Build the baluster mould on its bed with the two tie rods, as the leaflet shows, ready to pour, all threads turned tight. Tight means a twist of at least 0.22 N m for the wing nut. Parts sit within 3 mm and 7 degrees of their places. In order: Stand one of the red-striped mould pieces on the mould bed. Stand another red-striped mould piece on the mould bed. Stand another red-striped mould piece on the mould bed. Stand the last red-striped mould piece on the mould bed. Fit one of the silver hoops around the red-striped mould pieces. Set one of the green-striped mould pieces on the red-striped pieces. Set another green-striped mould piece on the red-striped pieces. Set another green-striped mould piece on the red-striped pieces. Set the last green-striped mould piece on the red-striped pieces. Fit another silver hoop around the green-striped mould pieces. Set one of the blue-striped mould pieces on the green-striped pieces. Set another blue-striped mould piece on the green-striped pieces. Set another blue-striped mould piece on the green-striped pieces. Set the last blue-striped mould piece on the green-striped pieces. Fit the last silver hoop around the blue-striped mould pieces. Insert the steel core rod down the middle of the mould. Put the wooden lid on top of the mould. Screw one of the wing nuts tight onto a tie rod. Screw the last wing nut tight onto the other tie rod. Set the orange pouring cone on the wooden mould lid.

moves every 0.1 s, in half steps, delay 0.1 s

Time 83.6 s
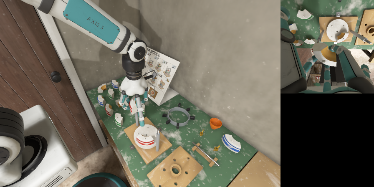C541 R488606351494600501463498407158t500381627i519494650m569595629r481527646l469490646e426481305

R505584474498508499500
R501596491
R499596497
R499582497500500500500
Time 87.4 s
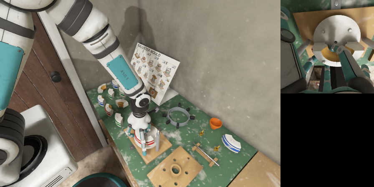C541 R489648346492600502460499408158t500381627i519494650m569595629r481527646l469490646e453496319

Ri505498500r497504498l495498499
Ri504499500r495507500l492497500
Ri504499499r496505501l494498501
Ri504498499r498503502l496499501
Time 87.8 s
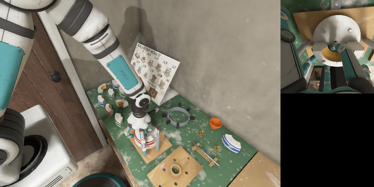C541 R489648346492600502460499408158t500381627i525492650m569595629r476533645l462487645e453496319

hold
Ri501499499r500500501
Ri500500498
hold
Ri500500499
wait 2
R499492497
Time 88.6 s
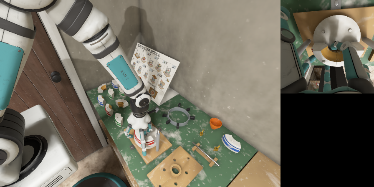C541 R489648346492600502460499408158t500381627i527491647m569595629r475535646l459487646e453496319

R499480497
R498454499
R498428499
R497406501
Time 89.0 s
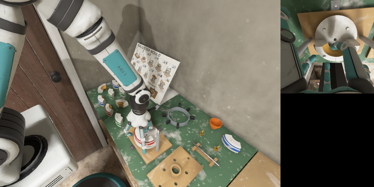C541 R489641346492600502460499408158t500381627i527491647m569595629r475535646l459487646e450493317

R493396503499498502500
R478394519499490502500
R460400539500480500500
R438418558498470499500
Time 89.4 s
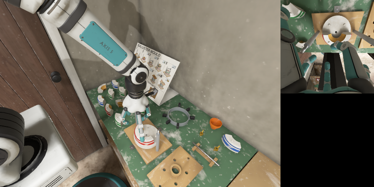C541 R486620349492600502465499407158t500381627i527491647m569595629r475535646l459487646e435484310

R424442572498464499500
R417484579500462500500
R417524582502462501500
R421558577500462500500
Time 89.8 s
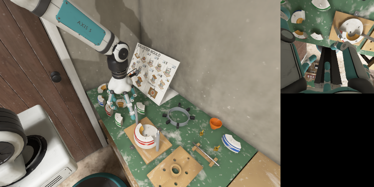C541 R470611364494600499490498401158t500381627i527491647m569595629r475535646l459487646e423481308

R426578573500464500500
R428588570502466501500
R429590568503466499500
R431586565503468499500
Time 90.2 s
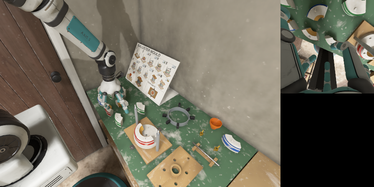C541 R454627380495600496517497401158t500381627i527491647m569595629r475535646l459487646e426485323

R438580558503470499500
R458556539503480499500
R478532519503490502500
R492512504503496502500
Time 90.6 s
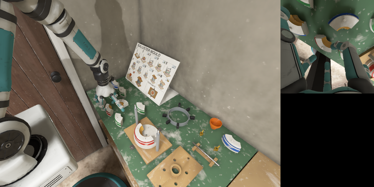C541 R443641391496600496534497406158t500381627i527491647m569595629r475535646l459487646e425494339

hold
hold
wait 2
R499504497
R499512497
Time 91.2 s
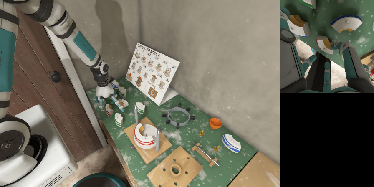C541 R442643392496600497535499406158t500381627i527491647m569595629r475535646l459487646e425495341

R501524498
R501536498
R501544498
R499542497
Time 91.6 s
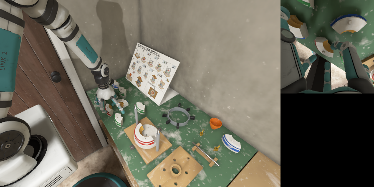C541 R442648392496600497535499406158t500381627i527491647m569595629r475535646l459487646e427498344

R499528497
R499516497
hold
hold
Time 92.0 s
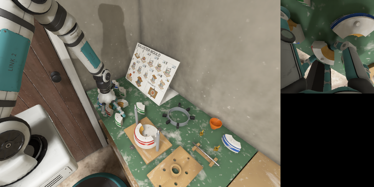C541 R442655392496600497535499406158t500381627i527491647m569595629r475535646l459487646e428502349

hold
Ri495502501r504494500l507502501
hold
Ri495502501r504494500l507502500
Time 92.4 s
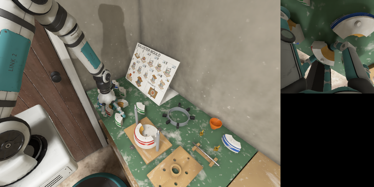C541 R442655392496600497535499406158t500381627i526492648m569595629r476532647l462487647e429502349

Ri495502500
Ri494502500
Ri493502499r501499500
Ri493502498
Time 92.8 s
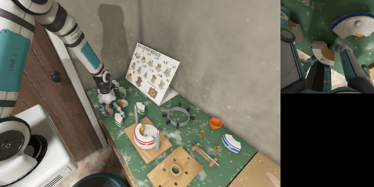C541 R442655392496600497535499406158t500381627i520493649m569595629r479529647l466489647e429502349

Ri491503497r502499500l501501500
Rr503498500l502501500
Rr504497499l503501499
Rr505496498l505501499
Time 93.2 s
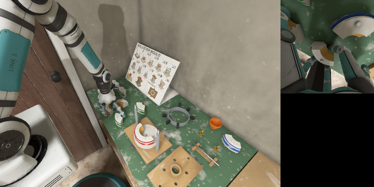C541 R442655392496600497535499406158t500381627i518494649m569595629r479529647l466490647e429502349

Rr506495498l506501498
Rr506495497l507500498
R499490497
R503476495500496500500
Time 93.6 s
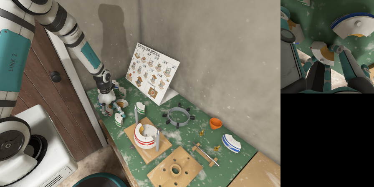C541 R442655392496600497535499406158t500381627i519494649m569595629r480528647l467489647e429502349

R516448487500482500500
R533418476500468500500
R551398462501448498500
R563390451501432498500
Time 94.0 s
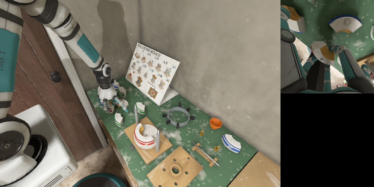C541 R447642389496600496551499414158t500381627i519493650m569595629r481528646l468489647e428496341

R570390448500424500500
R573390447498422499500
R573392447498420499500
R574398446498420499500
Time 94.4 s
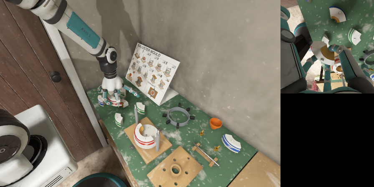C541 R462619378499600496589499454158t500381627i519493650m569595629r481528646l468489647e425485321

R577420445500420500500
R577446445500420500500
R577474445500420500500
R575496444498418499500
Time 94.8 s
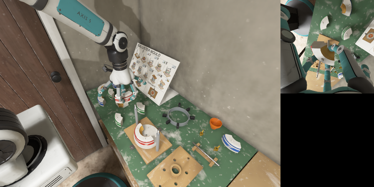C541 R478604367502600497599499512158t500381627i519493650m569595629r481528646l468489647e422481308

R576526442498418499500
R575552444500418500500
R576580447500420500500
R573598447501422498500
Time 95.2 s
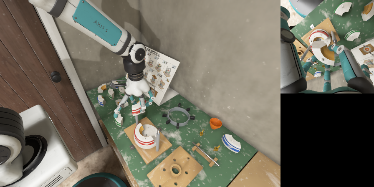C541 R494612355502600499575499566158t500381627i519493650m569595629r481528646l468489647e429482309

R566600450501428498500
R557590456499438497500
R538562472499458497500
R517534485498478499500
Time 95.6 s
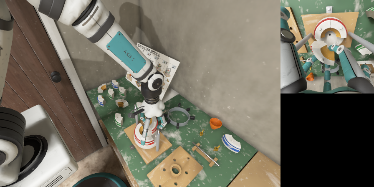C541 R508632345503600500535499594158t500381627i519493650m569595629r481528646l468489647e447490313

hold
R498502499
hold
hold
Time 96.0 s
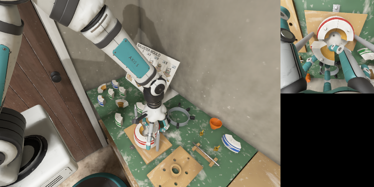C541 R509634344503600500529499596158t500381627i519493650m569595629r481528646l468489647e450492314

hold
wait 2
R499502497497504501500
R498506499496506502500
R500516500497504501500
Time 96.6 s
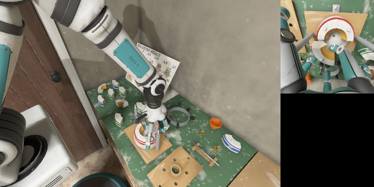C541 R509635344503600499531500595158t500381627i519493650m569595629r481528646l468489647e451493315

R498524499
R499530497
R499532497
R498532499
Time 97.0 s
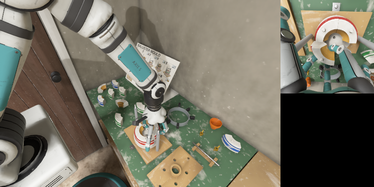C541 R509641345503600498532501595158t500381627i519493650m569595629r481528646l468489647e454495317

R498526499
R497518498
R497512498
R496508499
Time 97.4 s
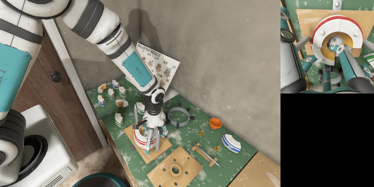C541 R508646345503600498532501595158t500381627i519493650m569595629r481528646l468489647e457498319

R496506499
hold
hold
hold
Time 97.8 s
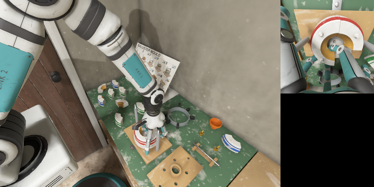C541 R508648345503600498532501595158t500381627i519493650m569595629r481528646l468489646e458499319

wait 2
Rt500506506i506498500r496506500l493498500
Rt500515512i505498500r496505499l494498499
Ri505498500
Rt500505505i504499500r496505500l494498500
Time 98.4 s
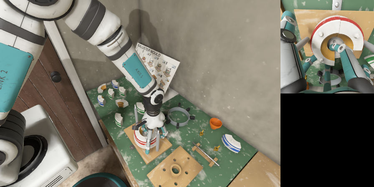C541 R508648345503600498532501595158t500391636i523492649m569595629r479531645l464488646e458499319

Rt500501502i503499499r497503501l496499501
Rt500498499i503499499
Rt500498499i502500499
Ri501500498r499500501
hold
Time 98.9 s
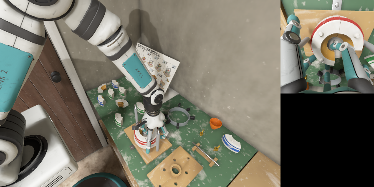C541 R508648345503600498532501595158t500392637i527491648m569595629r475535646l459486647e458499319

hold
R499490497
R499476497
R498446499t500501500
R497420501
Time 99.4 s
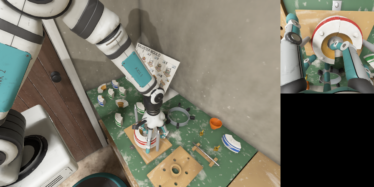C541 R508645345503600498532501595158t500391637i527491647m569595629r475535647l459486647e457498319

R488398511500492500500
R476392525500480500500
R455394550500464500500t500499500
R438402569502448501500
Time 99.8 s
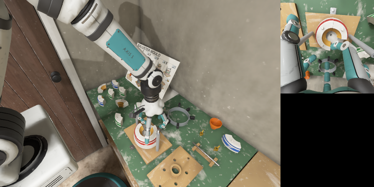C541 R506626347503600498526501597158t500392637i527491647m569595629r475535647l459486647e444488313

R424420582502438501500
R419440590503432499500
R416466595504428501500t500501500
R413486596503426502500
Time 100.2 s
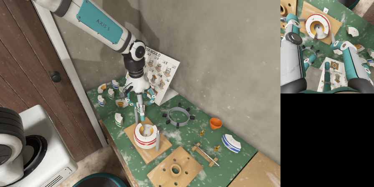C541 R491608364504600500483500599158t500391637i527491647m569595629r475535647l459486647e429483311

R412498598503426502500
R414500599503426502500
R414500599503426502500
R415500597503426502500t500499500
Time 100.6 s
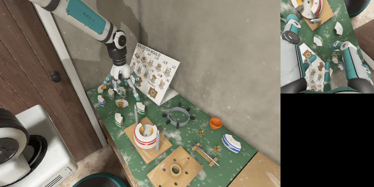C541 R472607386503600504434499575158t500392637i527491647m569595629r475535647l459486647e424483316

R415502597505426503500
R415504597504428505500
R415518597502428504500
R416538595502428504500t500501500
